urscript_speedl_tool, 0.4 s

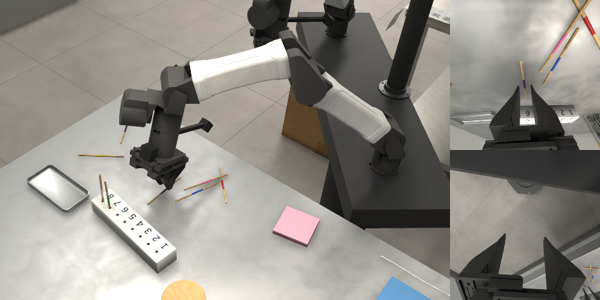R 185 778 1173, -4 100 0, 9 0 -100, 75. L -97 861 822, -20 94 -27, 79 -1 -61, 22. Camera 885, 2 68 73, 100 -4 0

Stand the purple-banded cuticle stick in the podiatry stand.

speedl(in_tool([0.000, 0.000, 0.000, 0.00, 0.00, 0.00]), a=5) # right
rq_move(0) # right
speedl(in_tool([0.006, -0.003, 0.026, 0.00, -0.02, -0.02]), a=5) # left
rq_move(181) # left
